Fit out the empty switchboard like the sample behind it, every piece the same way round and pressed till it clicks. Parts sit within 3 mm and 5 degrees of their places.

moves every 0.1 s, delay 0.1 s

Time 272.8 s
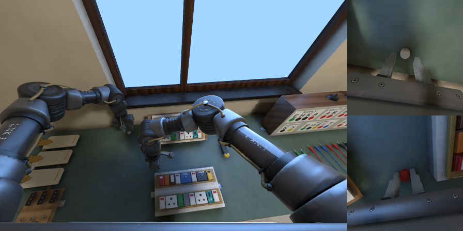C548 R477676318500600500511500401023e530578321 L428668368500600500401500489040e401566324 E500548

hold
R500496500
R500490500
R506480498
R514468496500501500500
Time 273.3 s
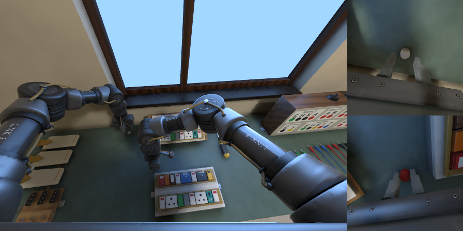C548 R477674318500600501511501401023e531577321 L428668368500600500401500489040e401566324 E500548

R530462491500503500500
R546462486499504500500e540468518
R563472480499505500500e550470517
R574484477499507499500e559480514
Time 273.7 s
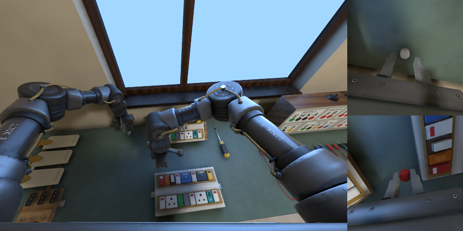C548 R490660314499600501507501400023e541568327 L428668368500600500401500489040e401566324 E500548

R579495475499507499500e564494509
R579500476499507499500e566502504
R572501477499506500500e561503499
R559501480499506500500e550502496
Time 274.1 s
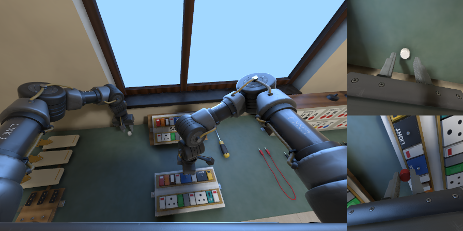C548 R522657304499600501497501400023e571563330 L428668368500600500401500489040e401566324 E500548

R542500486
R525500492500502499500
R511501496500501499500
hold
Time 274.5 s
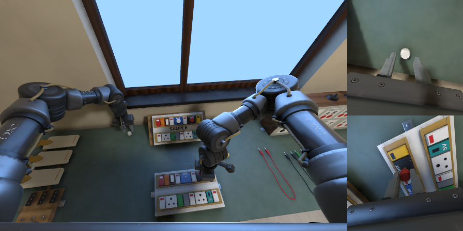C548 R534658300500600500494500400023e580564329 L428668368500600500401500489040e401566324 E500548

R501500500
hold
hold
hold
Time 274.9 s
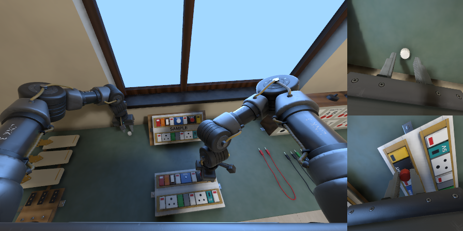C548 R535658300500600500493500400023e581564329 L428668368500600500401500489040e401566324 E500548

R500503500500500500490 L500506500
R501506500 L500512500
R501508500 L501518500
R500508500 L500517500
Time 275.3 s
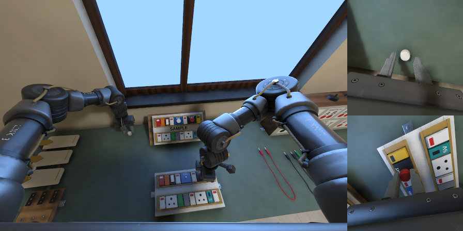C548 R535659300500600500493500400023e581565329 L428671368500600500401500489040e402568324 E500548

R500509500 L500513500
R500510500 L500507500500500500479
R500510500 L500503500
R500508500 L500502499
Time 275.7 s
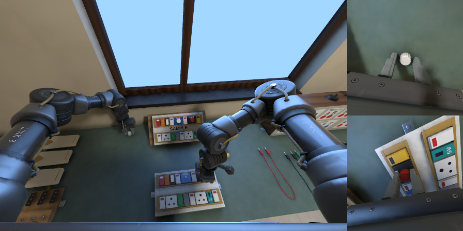C548 R535663300500600500493500400023e582568329 L429676369500600500401500489030e404572324 E500548

R500507500
R500509500
L500502501
hold
hold
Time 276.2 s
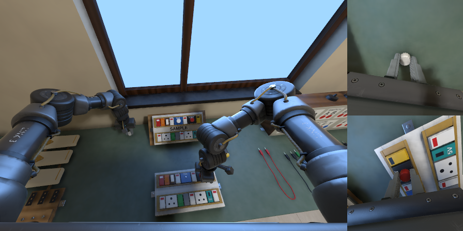C548 R535663300500600501493501400023e582569329 L428676369500600500401500489023e404572325 E500548

R500504500
R501501500499500500510
R501500500499500500507
hold
R500500500500500500500
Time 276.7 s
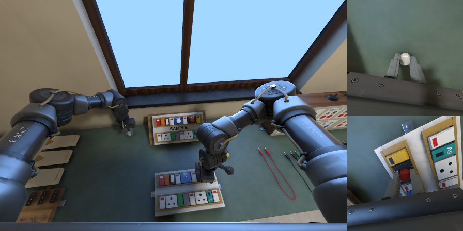C548 R535663300500600500493500400028e582569329 L428676368500600500401500489023e404572324 E500548

R499498500 L500501500
R500494500 L502495499500501500500
R501487501 L506487495500504500500
R508476503 L517473487500510500500
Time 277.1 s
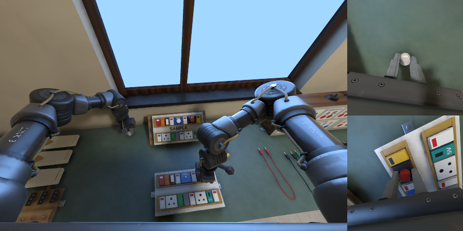C548 R535662300500600500493500400030e582568328 L429675368500600500401500489023e404572324 E500548

R516468506 L530461476500516500500
R532471511 L544455464500524500500e496467503
R546481514 L554458456500530500500e508467507
R559491515 L560470451499535500500
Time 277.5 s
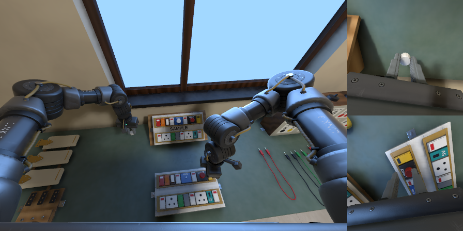C548 R541652302500600500493500400030e590558328 L439663360500600500400500509023e401562324 E500548

R565497513 L563483449499536500500
R569500509e577492456 L564494448499536500500
R568500505 L562498449500535500500
R567500500 L562500449500536500500e557502511
